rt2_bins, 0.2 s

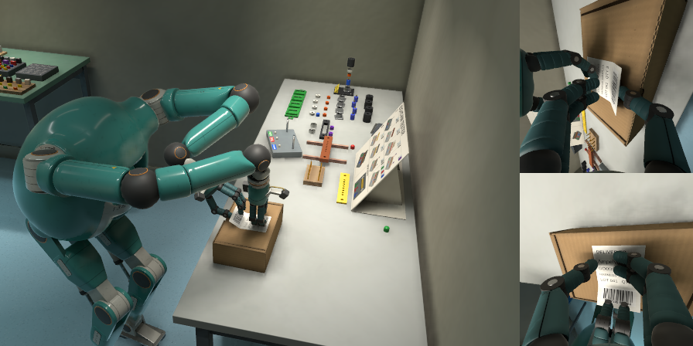R 580 67 95, -3 26 -97, 20 -95 -26, 22, tips 0 -21 146, 12 18 146, -12 18 146. L 512 36 106, 72 16 -67, -65 -15 -74, 24, tips 0 24 146, 12 -17 147, -12 -18 146. Base. Camera 1056 -942 943, -37 76 -53, 89 45 3

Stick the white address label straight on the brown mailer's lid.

0 128 128 128 128 128 128 187 128 128 128 128 129 128 128 129 128 117 125 130 128 128 128 213 128 126 127 128 128 128 128 128 128 128 128 128
